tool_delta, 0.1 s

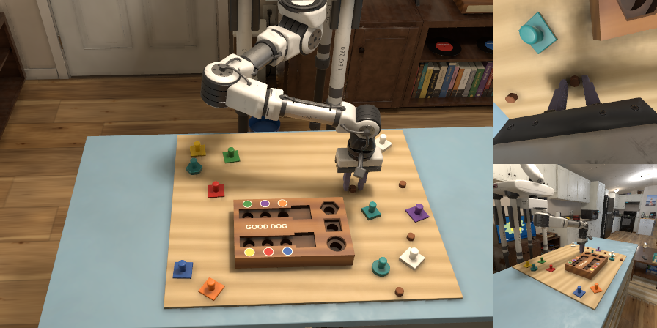R 286 1064 986, 0 100 0, -100 0 -5, 28. Base. Camera 1093, 0 71 71, 100 0 0

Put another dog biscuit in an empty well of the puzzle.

R500501500500500500497 B500500500
